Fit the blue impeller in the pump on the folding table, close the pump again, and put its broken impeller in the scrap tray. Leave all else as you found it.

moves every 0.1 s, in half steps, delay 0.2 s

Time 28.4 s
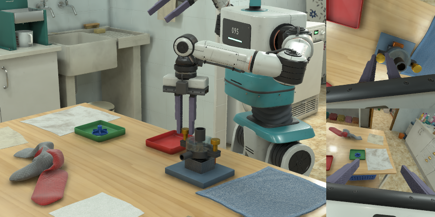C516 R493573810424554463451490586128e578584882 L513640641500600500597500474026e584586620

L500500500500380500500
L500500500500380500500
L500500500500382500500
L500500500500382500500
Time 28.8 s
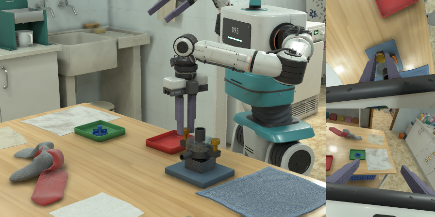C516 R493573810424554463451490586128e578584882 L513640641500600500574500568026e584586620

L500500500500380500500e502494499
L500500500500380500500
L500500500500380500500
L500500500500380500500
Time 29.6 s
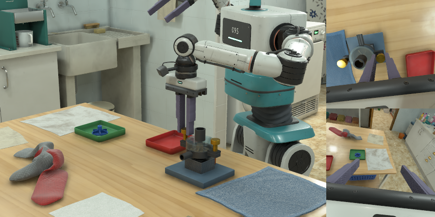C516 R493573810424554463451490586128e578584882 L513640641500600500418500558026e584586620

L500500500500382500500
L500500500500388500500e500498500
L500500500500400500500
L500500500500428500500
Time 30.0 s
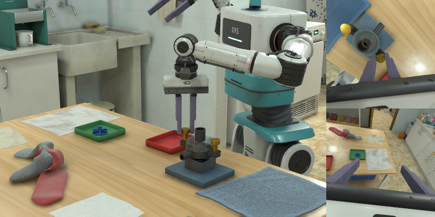C516 R493573810424554463451490586128e578584882 L513640641500600500403500474026e584587620

L500500500500466500500
hold
hold
L500500500500500500510
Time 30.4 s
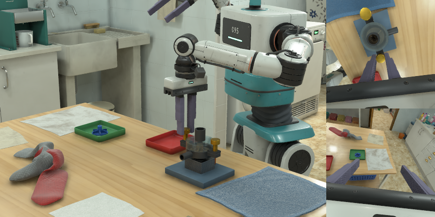C516 R493573810424554463451490586128e578584882 L513640641500600500417500444026e584587620

hold
hold
hold
L500500500500508500500
L500500500500538500500
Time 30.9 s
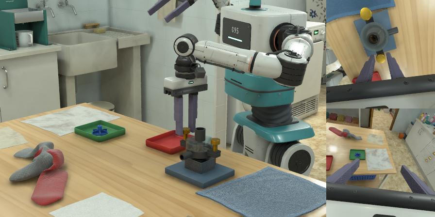C516 R493573810424554463451490586128e578584882 L513640641500600500417500444036e584587620

L500500500500572500500
L500500500500596500500
L500500500500610500500
L500500500500618500500
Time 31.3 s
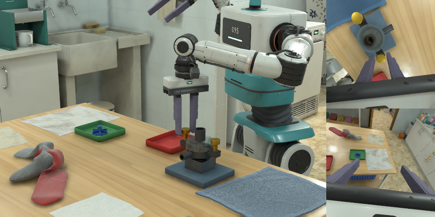C516 R493573810424554463451490586128e578584882 L513640641500600500405500470036e584587620

L500500500500620500500
L500500500500620500500e502494499
L500500500500618500500
L500500500500618500500
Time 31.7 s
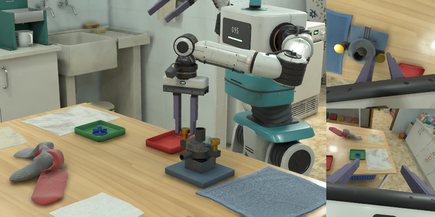C516 R493573810424554463451490586128e578584882 L513640641500600500415500552036e584587620

L500500500500620500500
L500500500500620500500
L500500500500618500500
L500500500500618500500
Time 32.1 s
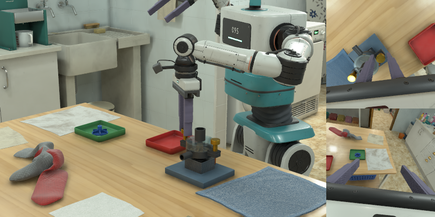C516 R493573810424554463451490586128e578584882 L513640641500600500499500600036e584586620

L500500500500620500500e502494499
L500502500500620500500
L500500500500618500500
L500500500500618500500
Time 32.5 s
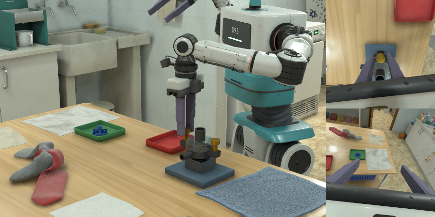C516 R493573810424554463451490586128e578584882 L513640641500600500577500564036e584586620

L500500500500620500500
L500500500500620500500
L500500500500618500500
L500500500499618498500e500496500
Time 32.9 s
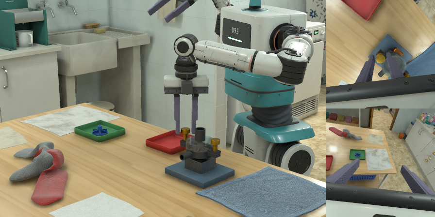C516 R493573810424554463451490586128e578584882 L513640641500600500600500491036e585586620

L500500500499616498500
L498500501500606500500
L500502500502588499484
L500500500500552500500
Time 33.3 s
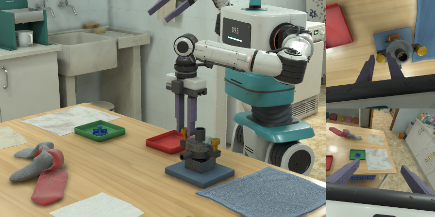C516 R493573810424554463451490586128e578584882 L513640641500600500556500417036e584585620

L500500500500518500500
hold
L500500500500494500500
L500500500500464500500
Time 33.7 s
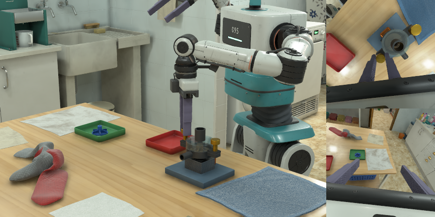C516 R493573810424554463451490586128e578584882 L513640641500600500517500401027e585585620

L500500500500428500492
L500500500500402500500
L500500500500388500500e502494499
L500500500500382500500
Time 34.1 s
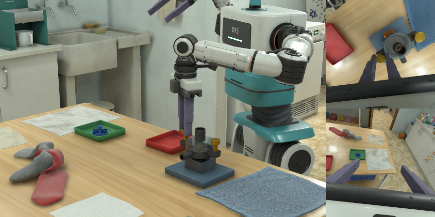C516 R493573810424554463451490586128e578584882 L513640641500600500543500410026e584586620

L500500500500380500500
L500500500500380500500
L500500500500382500500
L500500500500382500500
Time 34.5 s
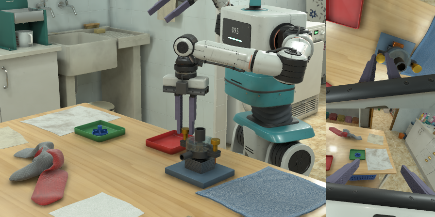C516 R493573810424554463451490586128e578584882 L513640641500600500597500474026e584585620

L500500500500380500500
L500500500500380500500
L500500500500382500500
L500500500500382500500e502492499
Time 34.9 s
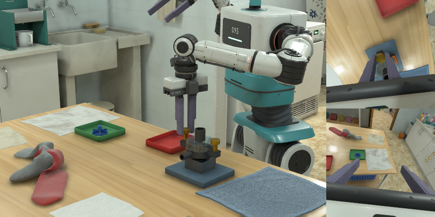C516 R493573810424554463451490586128e578584882 L513640641500600500581500559026e584586620

L500500500500380500500
L500500500500380500500
L500500500500382500500
L500500500500382500500
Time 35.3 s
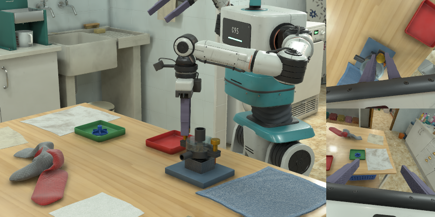C516 R493573810424554463451490586128e578584882 L513640641500600500505500600026e585585620

L500500500500380500500
L500500500500380500500
L500498500500380500500
L500496500500380500500
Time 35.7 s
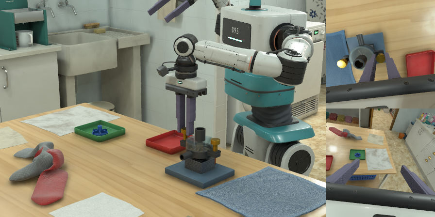C516 R493573810424554463451490586128e578584882 L513640641500600500425500566026e584586620

L500494500500384500500
L500492500500394500500
L501490502500412500500e496490501
L501496502500448500500
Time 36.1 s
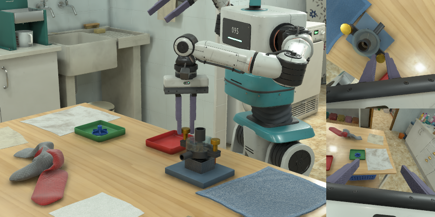C516 R493573810424554463451490586128e578584882 L513640641500600500401500484026e584587620

L500498500500482500500
hold
hold
L500480500
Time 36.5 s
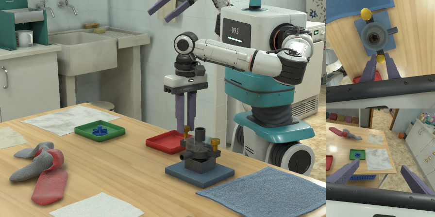C516 R493573810424554463451490586128e578584882 L513639641500600500417500445026e584586620

L498462501500504500500
L490458507500520500500
L483468514500542500500
L467482526500564500500
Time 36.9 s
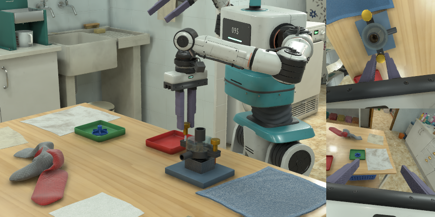C516 R493573810424554463451490586128e578584882 L513635641500600500416500446026e584584620

L455498537500578500500
L448510541500584500500
L447518540500586500500
L450526537500586500500
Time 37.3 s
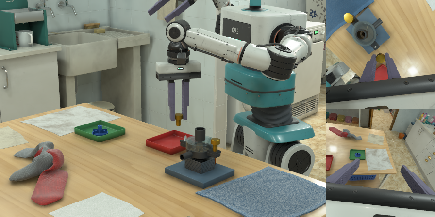C516 R493573810424554463451490586128e578584882 L507631646500600500401500487026e575583623

L453532538499586503500
L455536537501586502500
L457540533501586502500
L459544532501586502500
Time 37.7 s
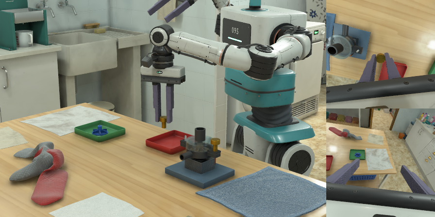C516 R493573810424554463451490586128e578584882 L494637656500600500417500556026e562585631

L462548530500586500500
L467552526500586500500
L474556522501586502500
L479556516501582502500
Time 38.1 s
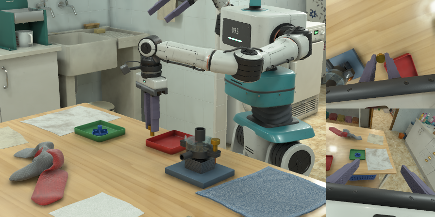C516 R493573810424554463451490586128e578584882 L487646662501600500460500592026e556588636

L485554510501574502500
L493544507501560502500
L498536504500542500500
L498528501498522501500
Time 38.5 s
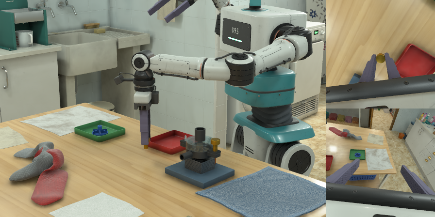C516 R493573810424554463451490586128e578584882 L482659666501600500525499597026e552593641

L500522500
L502512499
hold
L500500500
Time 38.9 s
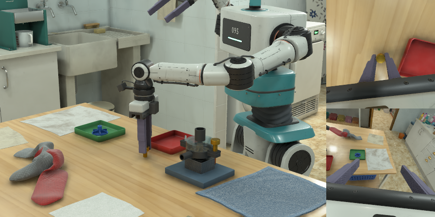C516 R493573810424554463451490586128e578584882 L482665666500600500539500592026e553595641

hold
L500500500502500499518
hold
L500500500500500500500
hold
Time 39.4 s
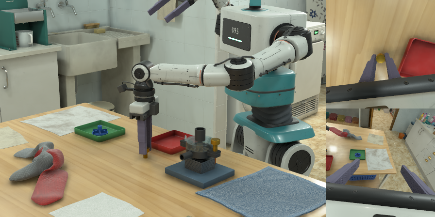C516 R493573810424554463451490586128e578584882 L482665666500600500539500592026e553595641

hold
hold
hold
hold
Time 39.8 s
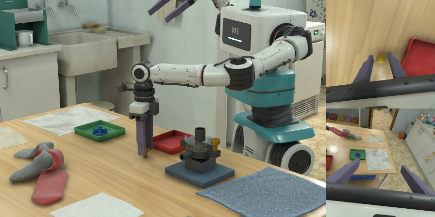C516 R493573810424554463451490586128e578584882 L482665666500600500539500592044e553595641

L500482500
L500460500500504500500
L505442497500520500500
L512434490500542500500
L527428475500560500500
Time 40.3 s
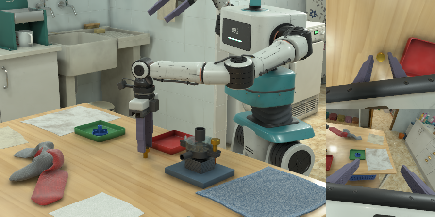C516 R493573810424554463451490586128e578584882 L482661666500600500540500592044e552593641

L543426460500572500500
L555434449502578499500
L562444445501580497500
L564452441501580497500
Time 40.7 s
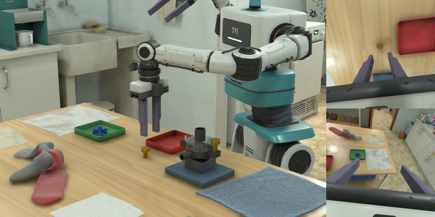C516 R493573810424554463451490586128e578584882 L489644660499600500579501562044e561585632

L568458439501580497500
L571464437500580500500
L573468436500580500500
L572472434499580498500
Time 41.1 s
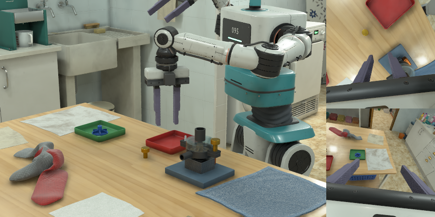C516 R493573810424554463450490586128e578584882 L503634647500600500600500506044e576581623

L572478434501580497500
L574484435501578497500
L573490436499576498500
L564498441499570498500
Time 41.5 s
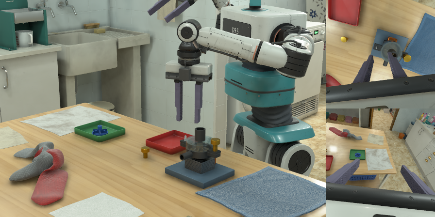C516 R493573810424554463451490586128e578584882 L517629634499600500589501455044e588580619

L555506452499560498500
L536514467500544500500
L520518482500528500500
L507512493499514498500
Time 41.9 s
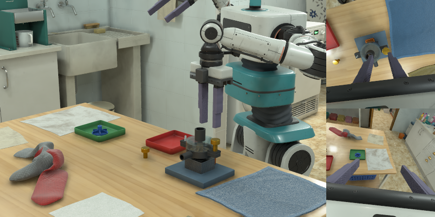C516 R493573810424554463451490586128e578584882 L532628620500600500552500415044e605581616

hold
hold
L500500500
L500502500500500500495
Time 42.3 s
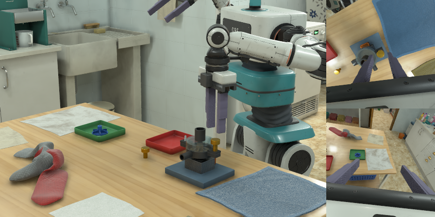C516 R493573810424554463451490586128e578584882 L533630619500600500544500410044e606581616

L500516500
L500530500
L500536500e506502498
L500534500e507500500
